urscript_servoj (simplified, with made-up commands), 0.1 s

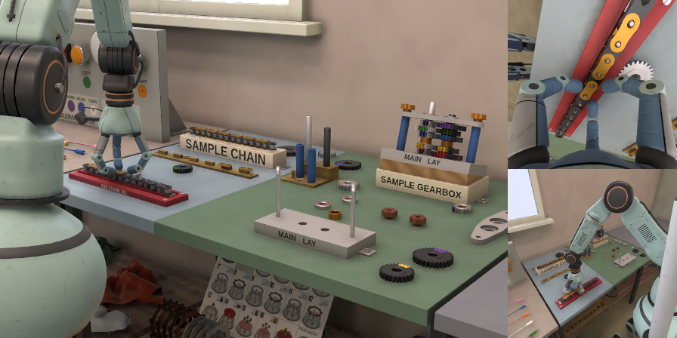R joints -31 31 114 -4 30 37, 350 241 31, -5 2 -100, 100 -3 -5, 31, tips 0 -24 133, 20 11 133, -20 12 132. Torso joints 258. Base. Camera -635 -969 480, 73 62 -28, 64 -77 -1
servoj([-0.5445, 0.5447, 1.9831, -0.0766, 0.5172, 0.6430])
rq_move(199)
set_thumb([0.000, -0.024, 0.133])
set_index([0.020, 0.011, 0.133])
set_middle([-0.020, 0.012, 0.132])
set_torso([0.258])
set_base([0.000, 0.000, 0.0000])

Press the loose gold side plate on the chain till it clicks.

servoj([-0.5440, 0.5318, 1.9823, -0.0746, 0.5303, 0.6403])
rq_move(198)
set_index([0.020, 0.012, 0.133])
set_middle([-0.020, 0.013, 0.132])
set_base([0.000, 0.000, 0.0001])
